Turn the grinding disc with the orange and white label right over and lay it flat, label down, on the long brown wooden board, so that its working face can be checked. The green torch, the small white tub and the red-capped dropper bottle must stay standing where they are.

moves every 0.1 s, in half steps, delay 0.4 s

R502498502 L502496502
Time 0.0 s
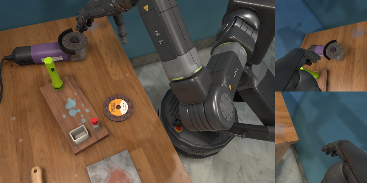C555 R527605458500600500411500546096t515488623i521606624m504606625r487607622l472604602e586569516 L491604366500600500589500454096t515512623i521394624m504394625r487393622l472396602e553605310

hold
Li501500500r500511501l500502501
Li502500500m501500500r500542494l502524507
R504498500 Lm502500500r502564467l506554496
Li502500500r503552448l507561468
Lr502524456l504538454
Ll502512463
Lr500500495l500500483
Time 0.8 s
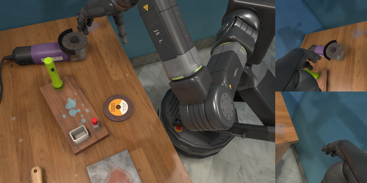C555 R527605458500600500411500546096t515488623i521606624m504606625r487607622l472604602e586569516 L491604366500600500589500454096t515512623i522395624m504394625r487422620l473410608e553605310

Li500502501r500499495l501500494
L506500485498510500500t500494501i500509501m500506500
L514502462494524497500t500489501i500514501m500512500
L521514437491538495500t500489501i500512500m500512500
L525528420489550493500t500487500i500510499m500512500
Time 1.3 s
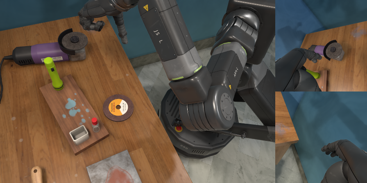C555 R527605458500600500411500546096t515488623i521606624m504606625r487607622l472604602e586569516 L491604366500600500589500454096t515512623i524395624m506394625r490461570l478461561e553605310

L521534427489550493500t500487500i500504500m500512500
L516532448489538495500t500494500i500505500m500505500e500534502
L514530464491530495500t500495500i500504500m500505500e519512490
L514530468491528495500t500497500i500503500m500501500e526502485
L514530468492528497500t499500500e526500485
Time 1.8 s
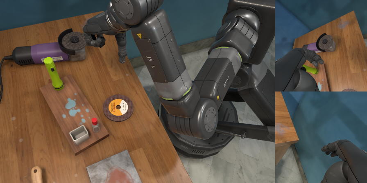C555 R527605457500600500411500546096t515488623i521606624m504606625r487607622l472604602e586569516 L495609351503600493570493429072t515497624i524412625m506409625r490460566l479461559e548618312

L512540466492532497500t500497500i500502500m500502500e525506487
L512548466491536495500t500499500i500501500e527508487
L512554466491538495500t500499500e529506487
L512570464489546493500e527510489
L514584464487552493500e529512488
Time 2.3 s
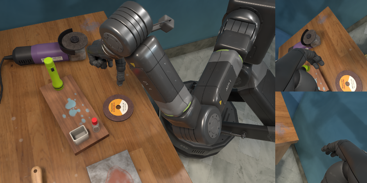C555 R527605458500600500411500546096t515488623i521606624m504606625r487607622l472604602e586569516 L498618340503599485547485413061t515491624i524416625m506415625r490460566l479461559e552623310

L511578475489546493500
L508556485491534495500
L505528495496520498500
L504508500
hold
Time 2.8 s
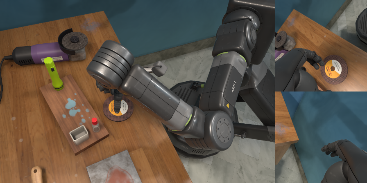C555 R527605458500600500411500546096t515488623i521606624m504606625r487607622l472604602e586569516 L500634331501597476511476404058t515489624i524417625m506417625r490460566l479461559e559625307

hold
hold
hold
L502494504
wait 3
L504510498
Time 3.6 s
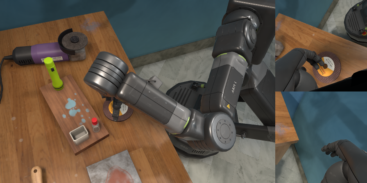C555 R527605458500600500411500546096t515488623i521606624m504606625r487607622l472604602e586569516 L501642329498596473495473404058t515489624i524417625m506417625r490460566l479461559e561627306

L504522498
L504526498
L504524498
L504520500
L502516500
